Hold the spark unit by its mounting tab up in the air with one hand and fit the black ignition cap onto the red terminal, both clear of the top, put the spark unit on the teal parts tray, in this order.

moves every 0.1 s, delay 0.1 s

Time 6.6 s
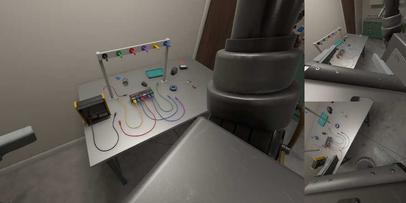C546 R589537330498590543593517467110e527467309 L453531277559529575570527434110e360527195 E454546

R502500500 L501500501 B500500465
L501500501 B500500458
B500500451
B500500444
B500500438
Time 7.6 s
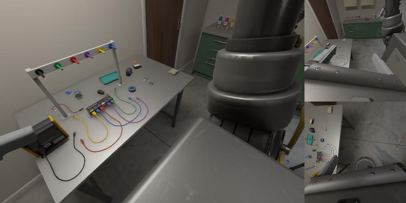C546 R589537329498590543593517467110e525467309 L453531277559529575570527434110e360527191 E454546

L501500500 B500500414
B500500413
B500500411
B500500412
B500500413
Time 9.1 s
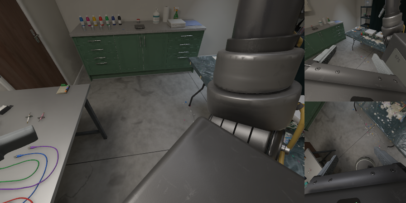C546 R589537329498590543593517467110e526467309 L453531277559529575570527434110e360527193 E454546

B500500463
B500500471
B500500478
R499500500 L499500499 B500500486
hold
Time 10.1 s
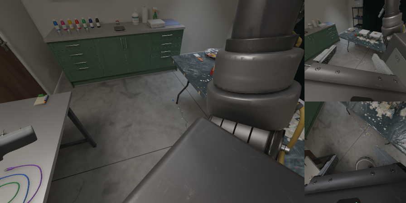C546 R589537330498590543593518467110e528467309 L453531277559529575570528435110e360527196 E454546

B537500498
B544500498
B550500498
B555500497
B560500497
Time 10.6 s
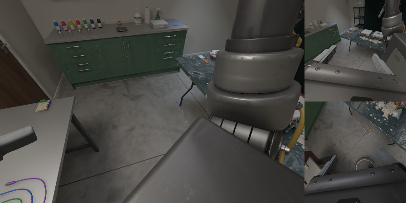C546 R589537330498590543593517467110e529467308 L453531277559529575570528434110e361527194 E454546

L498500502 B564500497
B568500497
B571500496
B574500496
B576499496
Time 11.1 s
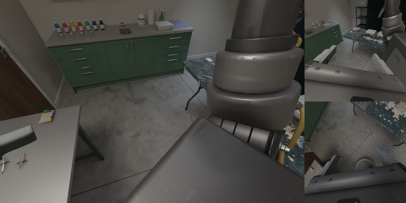C546 R589537330498590543593517467110e530467307 L453531277559529575570527434110e362527193 E454546

B576499496
B578500497
B577500499
B575500497
B573500496
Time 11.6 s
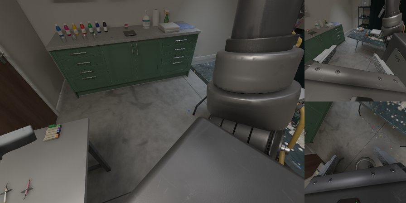C546 R589537330498590543593517467110e530467306 L453531277559529575570527434110e362527192 E454546

B571500496
B569500496
B565500497
B561500497
B556500497
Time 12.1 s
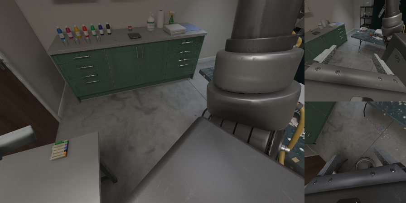C546 R589537330498590543593517467110e530467306 L453531277559529575570527434110e362527193 E454546

B551500497
B544500498
B538500498
B532500498
B526500499
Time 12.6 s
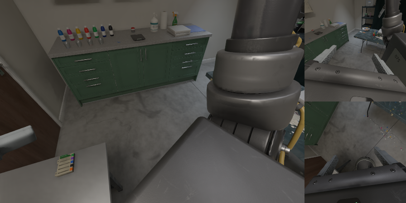C546 R589537330498590543593517467110e529467307 L453531277559529575570527434110e361527194 E454546

B518500499
B510500500
hold
B501500505
B500500512
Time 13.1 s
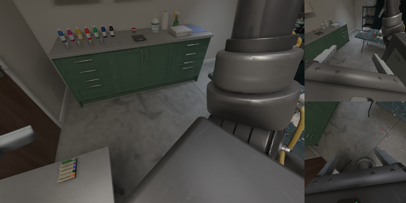C546 R589537330498590543593517467110e528467309 L453531277559529575570527434110e360527195 E454546

B501500520
B501500527
R497500501 Le501495494 B502500533
B501500540
L500499498 B502500546
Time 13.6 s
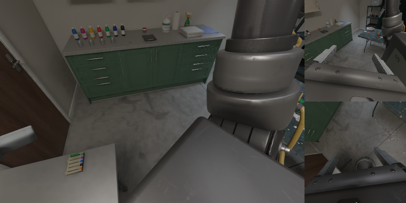C546 R589537330498590543593517467110e529467308 L453531277559529575570527434110e360526197 E454546

R501499499 Le501496495 B502500552
B503500558
R498500501 B502500564
Le501497496 B503500569
B503500572
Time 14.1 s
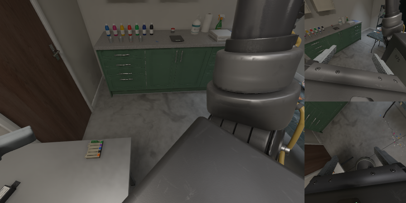C546 R589538330498590543593517467110e530467308 L453531277559529575570527434110e359524196 E454546

R500499499 B504500576
B503500580
L500500499e501497497 B503500583
Le501496496 B504500587
B504500587
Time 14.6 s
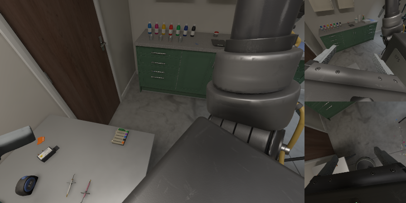C546 R589537330498590543593517467110e527467309 L453531277559529575570527434110e360523191 E454546

B504500589
B504500590
B504500590
B504500589
B504500588
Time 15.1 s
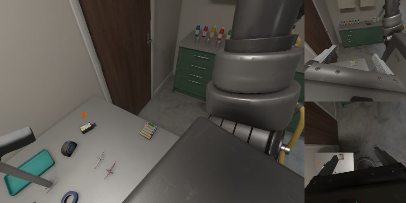C546 R589537330498590543593517467110e530467308 L453531277559529575570527434110e360523195 E454546

B504500586
B504500583
B504500580
B503500577
B503500572
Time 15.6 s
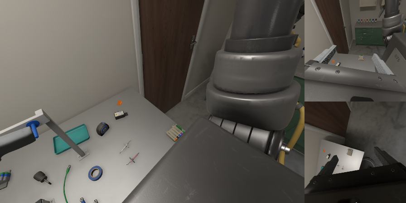C546 R589537330498590543593517467110e530467308 L453531277559529575570527434110e360523195 E454546

B503500568
Le499503503 B503500563
B503500558
B503500551
R501500500 Le500503504 B502500546
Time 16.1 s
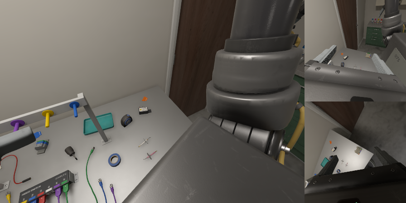C546 R589537330498590543593517467110e529467309 L453531277559529575570527434110e360524194 E454546

B501500539
B501500532
L502499500e499503505 B502500525
Le499504506 B501500518
R501501500 B501500511
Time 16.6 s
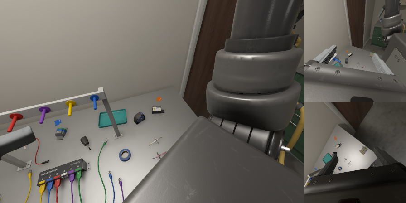C546 R589537330498590543593517467110e528467309 L453531277559529575570527434110e360525194 E454546

Le499506507
hold
hold
hold
hold
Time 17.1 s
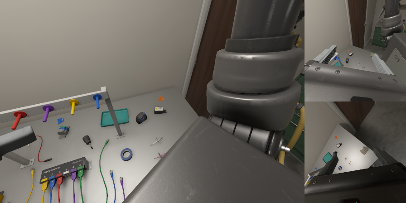C546 R589538330498590543593517467110e527467309 L453531277559529575570527434110e359527195 E454546

hold
R497498490498504499460e488499492 L494499505499498496460
R493496479496509499460e476499485 L487497510498496491460
R488493466494514498460e464503486 L478496515497494486460
R485491458492518498460e461508494 L472495518496494483460
R483491453491520498462 L469496521495493481460
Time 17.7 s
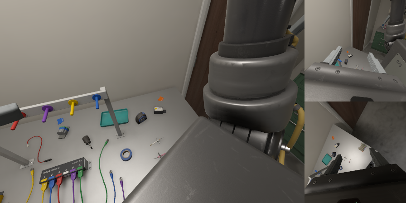C546 R587536323503592539589515457084e519467305 L449530280558525577575519437080e358531194 E454546

R483491454490520498500 L470496521496492480461
R483492456490520498500 L473497520496491480500
R484492457490520498500 L474497518497491480500
R481492456491520499500 L473499516497492480500
R479491457491521499500 L472500514497492480500
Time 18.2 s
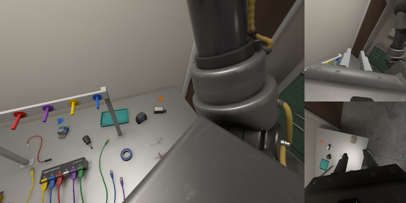C546 R579532301517596522570503429046e502474306 L435528290554512583584488447027e355543192 E454546

R476491460492521499500 L471501513497492480500
R475491463492521498500 L471502512498491480500
R474492466492521498500 L472504511498491480500
R473492468492522499500 L473504510498491481500
R472493472493522499500 L474504508498491481500e499517491
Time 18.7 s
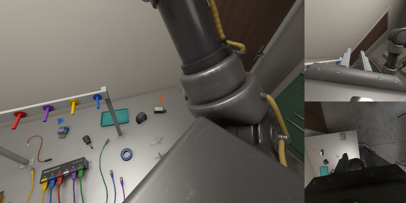C546 R566528280525597501538491408046e491484317 L420529296543498590580455461027e354555190 E454546

R472493475493521499500 L474505507499491480500e499518490
R471494478494521499500 L473506505499491480500
R470494481494522499500 L473507504500492480500
R468495485495522498500 L473507503500492480500
R468496489495522498500 L473509502500491480500
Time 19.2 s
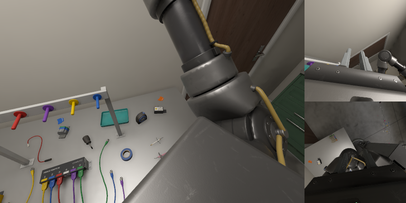C546 R552525269525596484504483402046e496495336 L407532299527488596565429473027e355563185 E454546

R468497493495522498500 L474508501500491481500
R468498495495522498500 L474508500501491481500
R468500498495522498500 L474509500501491480500
R468501501495522498500 L474510499501491480500
R467503505495522498500 L474511497501491480500
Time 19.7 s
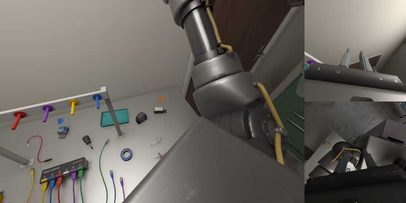C546 R536524266522593470468477408046e515503353 L394536299507482598542411480027e356572182 E454546

R467504508496522498500 L474511496502491480500
R467507511496522498500 L474512495502491480500
R467509514496523498500 L474512495502491480500
R467511517496522498500 L474512494502491481500
R467513520497522498500 L474513493503491481500e504512493
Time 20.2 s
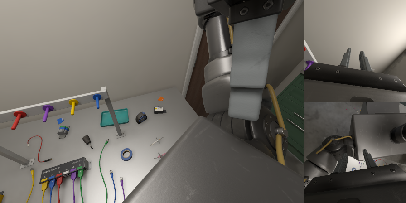C546 R520527271514589457436475427046e537508360 L381542297487480597513403482027e357580178 E454546

R467516524497522499500 L475514492503491481500
R467519527497523499500e529507501 L476515492503491480500
R469522530498523499500e525509502 L476515491504491480500
R470524534498523498500e520511503 L477516491504491480500
R471527536498522498500e516513504 L478517490504491481500
